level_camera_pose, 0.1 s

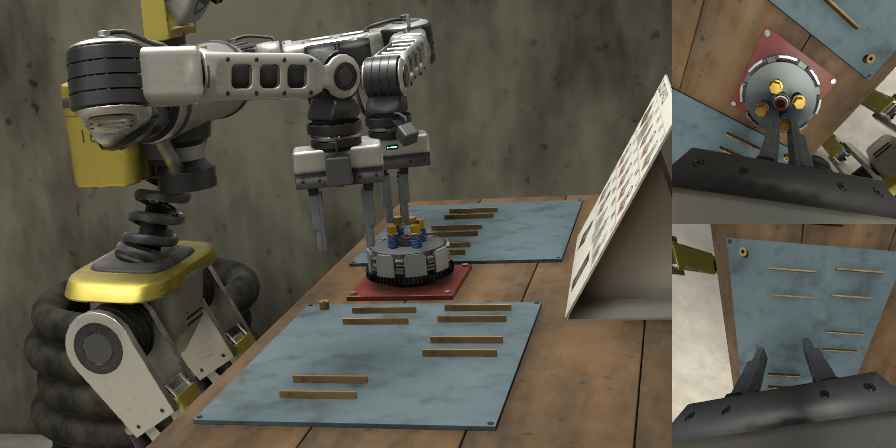R -21 334 1392, 0 100 0, 100 0 1, 50. L 55 368 1666, 0 100 1, -100 0 -5, 12. Base. Camera 471, -2 22 98, 99 10 0
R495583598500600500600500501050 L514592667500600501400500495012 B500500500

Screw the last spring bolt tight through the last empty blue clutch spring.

L514592666500600501400500495027
